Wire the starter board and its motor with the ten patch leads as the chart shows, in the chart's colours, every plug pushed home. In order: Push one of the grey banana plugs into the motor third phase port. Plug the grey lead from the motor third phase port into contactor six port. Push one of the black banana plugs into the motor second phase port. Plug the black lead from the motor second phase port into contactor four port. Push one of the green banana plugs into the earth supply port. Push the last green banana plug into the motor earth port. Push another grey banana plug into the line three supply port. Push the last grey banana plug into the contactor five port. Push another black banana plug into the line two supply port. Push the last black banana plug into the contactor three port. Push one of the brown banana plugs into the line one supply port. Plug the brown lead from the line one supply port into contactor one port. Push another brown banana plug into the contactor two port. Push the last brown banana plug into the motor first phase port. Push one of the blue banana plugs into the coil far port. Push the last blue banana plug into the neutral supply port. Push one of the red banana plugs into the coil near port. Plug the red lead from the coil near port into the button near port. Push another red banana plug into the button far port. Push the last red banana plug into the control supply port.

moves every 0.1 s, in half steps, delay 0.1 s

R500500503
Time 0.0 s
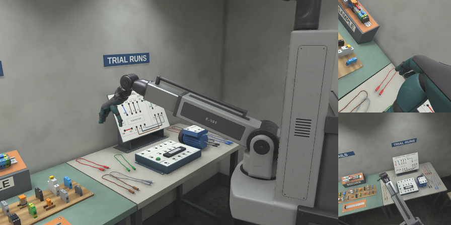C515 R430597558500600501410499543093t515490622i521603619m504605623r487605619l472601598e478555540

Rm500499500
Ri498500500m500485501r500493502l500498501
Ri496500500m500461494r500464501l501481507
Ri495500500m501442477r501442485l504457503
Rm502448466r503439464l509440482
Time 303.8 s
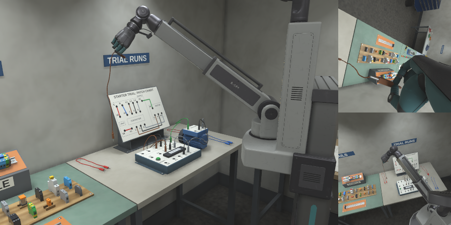C515 R437519583434569529491531405000t517541603i520552603m507533576r492529569l482531561e489488591

hold
hold
hold
hold
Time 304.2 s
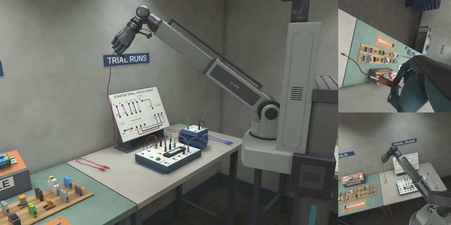C515 R437519583434569529491531405000t517541603i520552603m507533576r492529569l482531561e489488591

hold
hold
hold
hold
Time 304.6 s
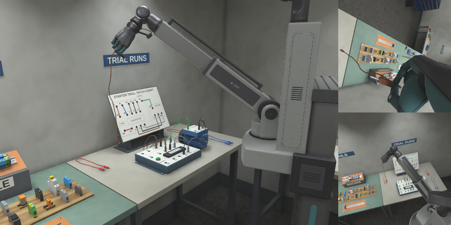C515 R437519583434569529491531405000t517541603i520552603m507533576r492529569l482531561e489488591

hold
hold
hold
hold
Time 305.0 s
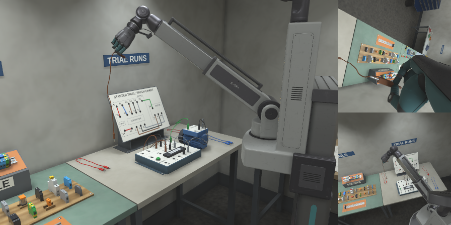C515 R437519583434569529491531405000t517541603i520552603m507533576r492529569l482531561e489488591

hold
hold
hold
hold
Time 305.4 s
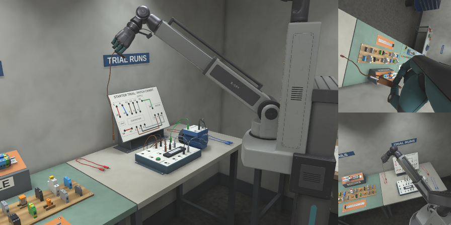C515 R437519583434569529491531405000t517541603i520552603m507533576r492529569l482531561e489488591

hold
hold
hold
hold
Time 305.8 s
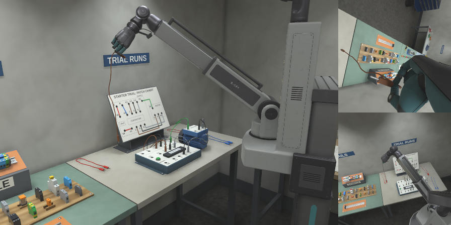C515 R437519583434569529491531405000t517541603i520552603m507533576r492529569l482531561e489488591

hold
hold
hold
hold
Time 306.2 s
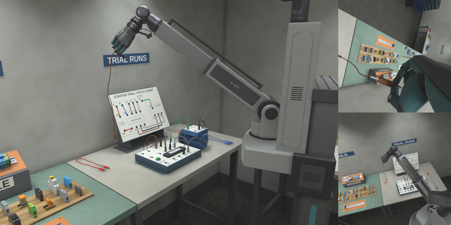C515 R437519583434569529491531405000t517541603i520552603m507533576r492529569l482531561e489488591

hold
hold
hold
hold
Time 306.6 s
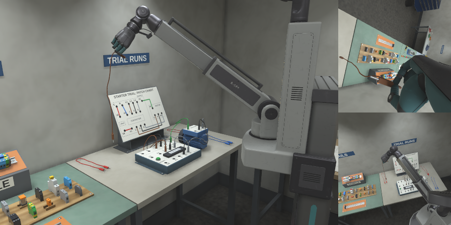C515 R437519583434569529491531405000t517541603i520552603m507533576r492529569l482531561e489488591

hold
hold
hold
hold
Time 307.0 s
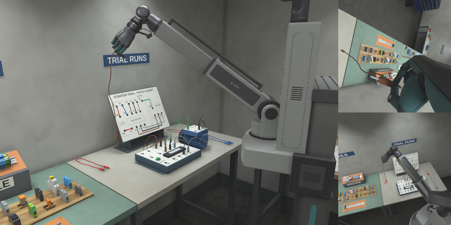C515 R437519583434569529491531405000t517541603i520552603m507533576r492529569l482531561e489488591

hold
hold
hold
hold
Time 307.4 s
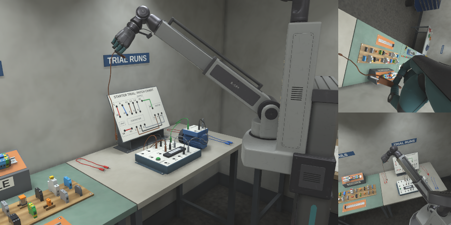C515 R437519583434569529491531405000t517541603i520552603m507533576r492529569l482531561e489488591

hold
hold
hold
hold
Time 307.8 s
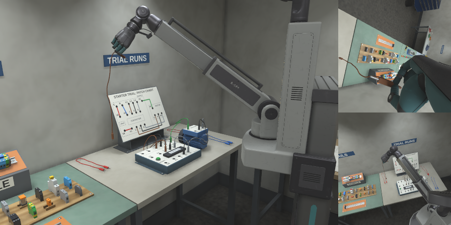C515 R437519583434569529491531405000t517541603i520552603m507533576r492529569l482531561e489488591

hold
hold
hold
hold
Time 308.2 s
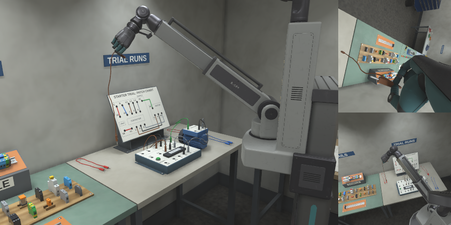C515 R437519583434569529491531405000t517541603i520552603m507533576r492529569l482531561e489488591

hold
B499502500
B498508500
B495519500
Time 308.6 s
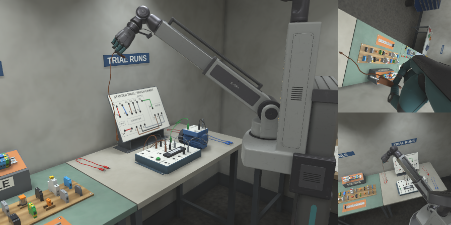C515 R437519583434569529491531405000t517541603i520552603m507533576r492529569l482531561e489488590

R499500498 B491530500
B488539500
B487544499
B487545499
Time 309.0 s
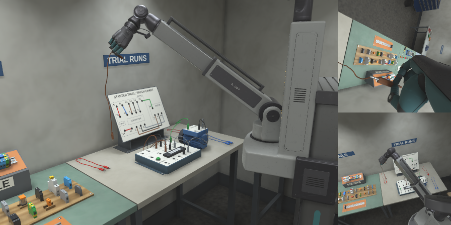C515 R436519571434569529492531405000t517541603i520552603m507533576r492529569l482531561e488488578

B488543500
B489537500
B491528500
B495517500
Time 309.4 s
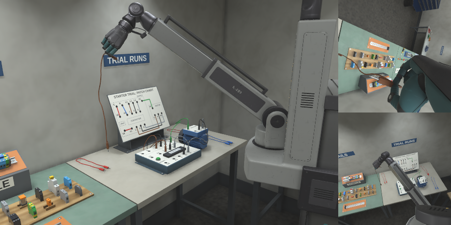C515 R432519551434569529491531405000t517541603i520552603m507533576r492529569l482531561e485488560

hold
hold
hold
hold
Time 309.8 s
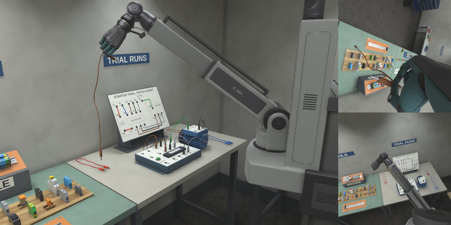C515 R432519548434569529491531405000t517541603i520552603m507533576r492529569l482531561e484488556

R497500497
hold
hold
hold
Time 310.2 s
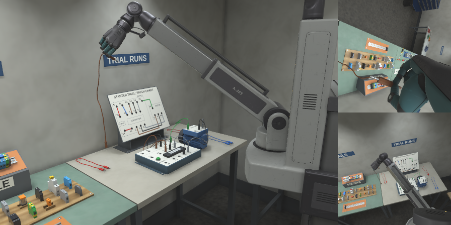C515 R432519548434569529491531405000t517541603i520552603m507533576r492529569l482531561e484488555

hold
hold
hold
R504510505
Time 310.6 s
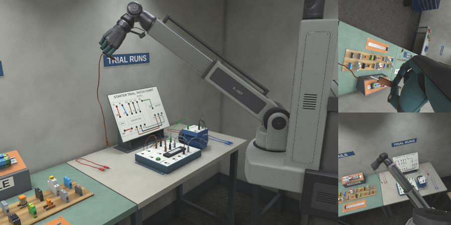C515 R432519548434569529491531405000t517541603i520552603m507533576r492529569l482531561e484488555

R511524507499500498500
R518538509499502496500
R523550510499502496500
R530564512498502494500
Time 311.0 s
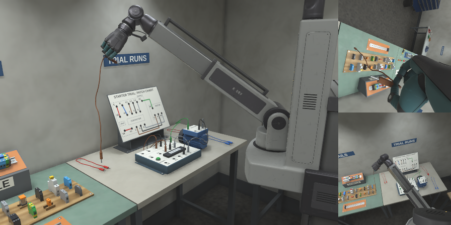C515 R434523548435570529491531405000t517541603i520552603m507533576r492529569l482531561e485493556

R534574514498502491500
R534582514498504491500
R534582514498504491500i500495497
R534582514497502490500t501504498m500500498r500500498l501500500
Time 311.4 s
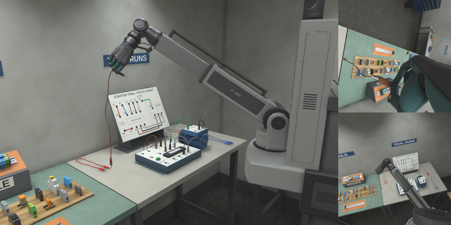C515 R441539550439574529491530405000t517541603i520552603m507533576r492529569l482531561e491506557

R534578514497502490500t501505498i501494496m500500497r500500497l501500498
R530570512498504491500t501505497m500499496r500500496
R523556510499502493500t501506497i501493495m500499496r500500496l501500498
R516542507499502493500r500500496l501500498
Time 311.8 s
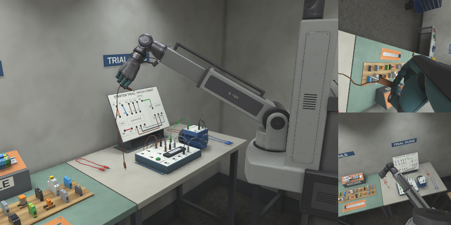C515 R448556553444578529491529405000t517541603i520552603m507533574r492529567l483531559e496520559

R511530507t501505497i501494495m500500498
R507516505t500503498i499497497l501500500
R503504503499500498500t500502499m500500502r499500500l501500502
R500500503m500500504r500500502l501500504
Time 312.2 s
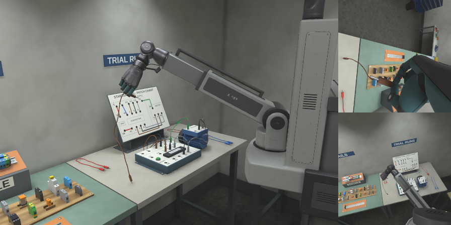C515 R451563553447579530491529405000t518541603i521552603m507532571r492529564l483531557e498525559

hold
Rm500501503r500501502l501500504
Rm500501502
hold
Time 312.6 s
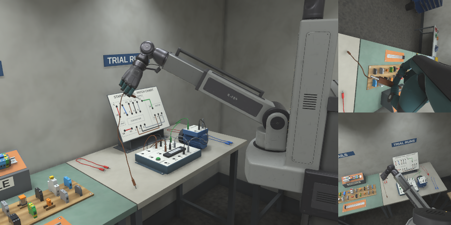C515 R451563553448580529491529405000t517540603i521552603m507532574r492529567l483530560e498525560

Rm500500501
hold
hold
hold
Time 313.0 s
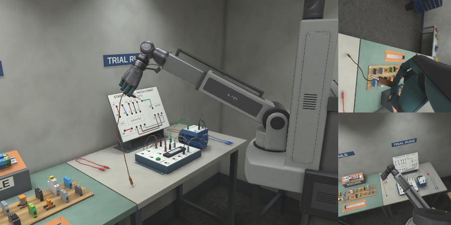C515 R451563553448580529491529405000t517540603i521552603m507533576r492530568l483530561e498525560

hold
R510484515500502500500
R522474531501506502500
R537496549505524506500
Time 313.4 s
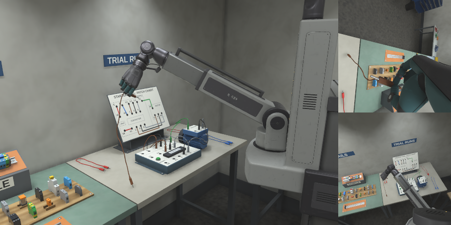C515 R451563554448580529491529405000t517540603i521552603m507533576r492530568l483530561e499524560

R546528563508542509500
R542544564509556514500
R533548560511564517500t501504499i500496497m500500499l501501500
R527550558512566518500t501504498i500495496m500500498r499500497l501501499
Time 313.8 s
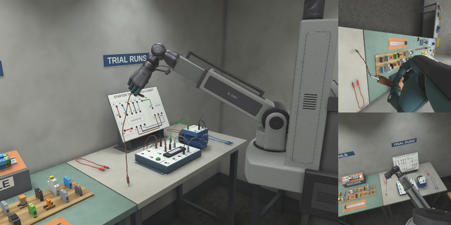C515 R460566567453575547463531413000t517540603i521552603m507533576r492530568l483530561e512529562

R522554556514566517500t501505498m500500496r500499496l501500498
R520554553513566516500t501506497i501494495m500499496l501500498
R520556551514566517500i501493495m500499496r500499496l501500498
R522558546514566517500i501493495
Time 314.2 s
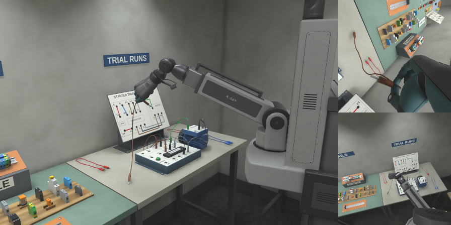C515 R466576579474565571423530444000t517541603i520552603m507533573r492529566l483531559e521543555

R524558542512566518500
R530560540512568518500
R536562538513568516500
R543562534513566516500
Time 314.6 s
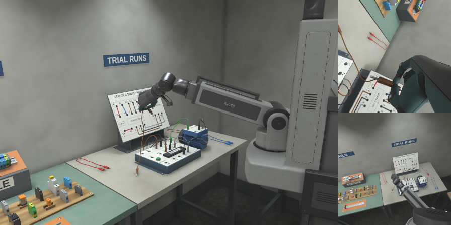C515 R473589589504557582403522490000t518541603i521552602m507532570r492529564l483531557e521559548

R550562534514566517500
R559564532514566517500
R564566531511568517500
R569568529511568517500
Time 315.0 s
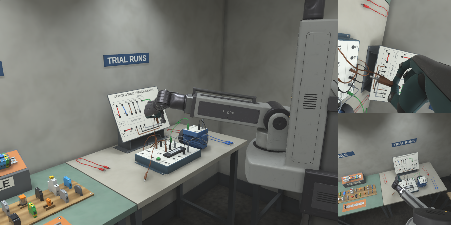C515 R485602596536552577408508538000t518541603i521552602m507532570r492529564l483531557e518574545

R571568527513568516500
R574570525513568516500
R576574521511568517500
R577578515510566515500
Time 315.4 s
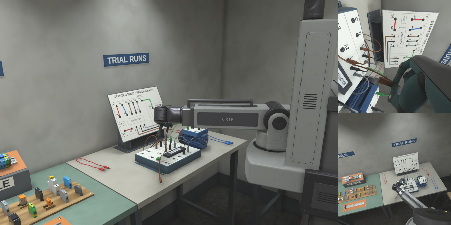C515 R502616601563553557437492577000t518541603i521552602m507532570r492529564l483531557e514588548

R574578509511564514500
R563578505509552511500
R551576503505536509500
R532570502501520504500
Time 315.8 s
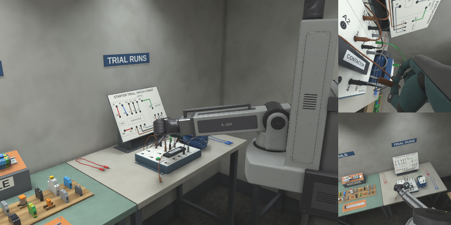C515 R518633602576558530477481595000t518541603i521552602m507532570r492529564l483531557e513603554

R517558502
R506536501
hold
Rt501505497i500495496
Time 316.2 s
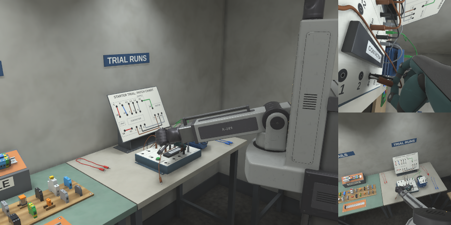C515 R523645602577559524486479597000t518541603i521552603m507532570r492529564l483531557e514612556

Rt500503499i499496498
Rt500502499i499497498m500501502r499501500l501500502
Rm500501504r499501502l501500503
R498500501m500501505l501500504
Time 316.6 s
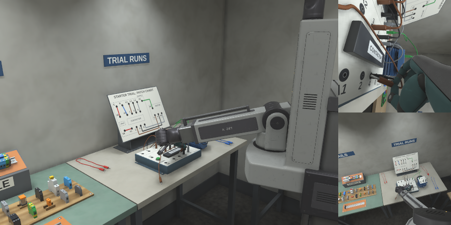C515 R523645602577559524486480597000t517540603i520552603m507532571r492529564l483531557e514612556

Rr500500502
hold
Rm500500501l501500502
Rm500500501
hold
R501506502
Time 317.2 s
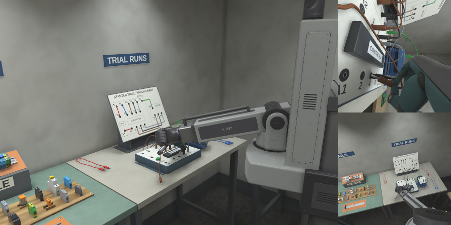C515 R523645602577559524486480597000t517540603i520552603m507533576r492529568l483530561e514612556

R503512500497502503500
R503516500
R501516502
R500514503498500501500
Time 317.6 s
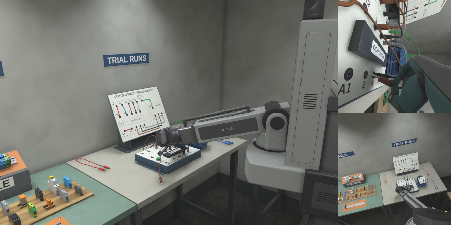C515 R523647601576560522487481597000t517540603i520552603m507533576r492529568l483530561e515613557

R498510501
R498508501
R498508501
R496504501500500503500
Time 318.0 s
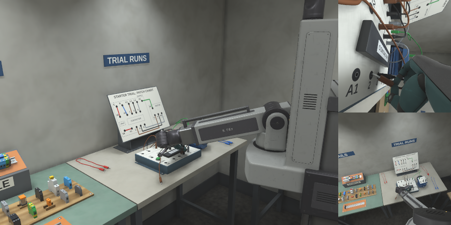C515 R523650601576561522487481597000t517540603i520552603m507533576r492529568l483530561e515615557

R490498500498500507500
R486492499498500510500
R485490497498500510500
R485494497498500510500
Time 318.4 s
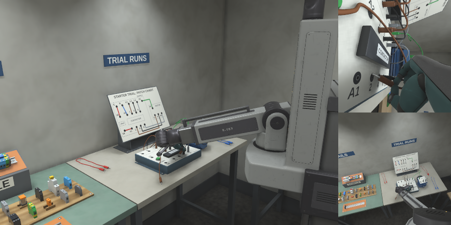C515 R521649601573564522488481597000t517540603i520552603m507533576r492529568l483530561e514613556

R483498498496500511500
R483500498496500511500
R485502497498500510500
R489506499498500507500
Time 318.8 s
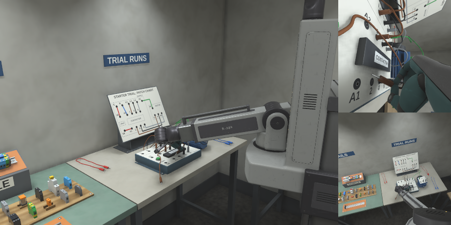C515 R518649600568570520489483598000t517540603i520552603m507533576r492529568l483530561e513610556

R498510501498500504500
R504510505
R505506503
R501504502
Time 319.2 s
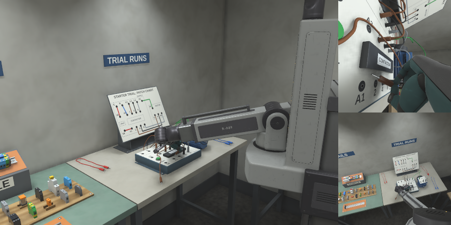C515 R517651599566573519490483598000t517540603i520552603m507533576r492529568l483530561e514611556

R496502501
R493500501
hold
hold
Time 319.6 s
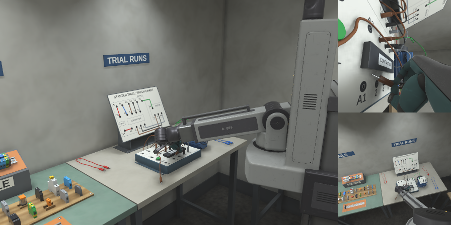C515 R517651599566573519490483598000t517540603i520552603m507533576r492529568l483530561e513611556

R498500501
hold
R504494505501498494500
R513484507500496484500
R522482508502494477500
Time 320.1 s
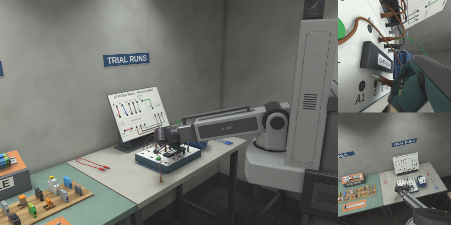C515 R517650600568571520488483598000t517540603i520552603m507533576r492529568l483530561e513611556

R527486511503494475500
R523494510501496479500
hold
hold
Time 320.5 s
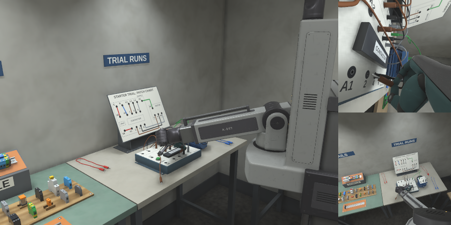C515 R522647601577560523482485597000t517540603i520552603m507533576r492529568l483530561e515612556

hold
R503506503500500503500
R507510505499502506500
R505508503499502506500
R503506503
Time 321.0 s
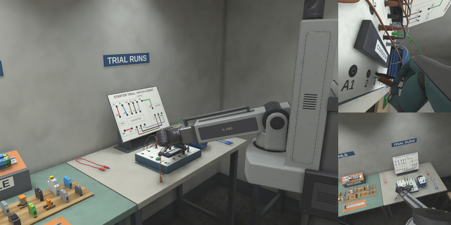C515 R523648601576561523483485597000t517540603i520552603m507533576r492529568l483530561e516613557

R500508503
R497508503
R497508503
R497506503
